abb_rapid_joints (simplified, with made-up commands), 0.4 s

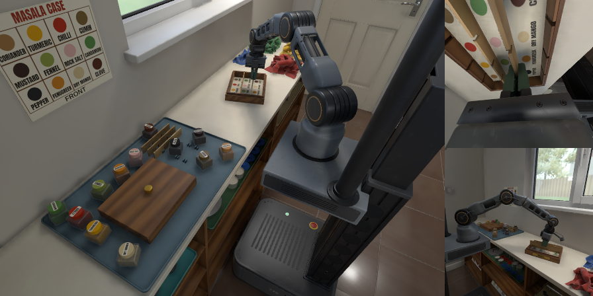R joints 46 57 64 5 68 23, 461 -388 80, -5 17 -98, -95 -33 -1, 3. Torso joints 541. Base. Camera 46 734 703, 33 -64 -69, -88 -48 2
MoveAbsJ [45.7,56.6,64.4,5.1,68.3,23.0], v10, fine, tool0;
g_MoveTo 3.4;
Set_torso [541.0];
Set_base [0.0,0.0,0.0];

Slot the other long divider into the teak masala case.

MoveAbsJ [45.5,57.4,64.0,4.7,67.8,24.0], v20, fine, tool0;
g_MoveTo 0.4;
Set_base [0.1,0.0,0.0];
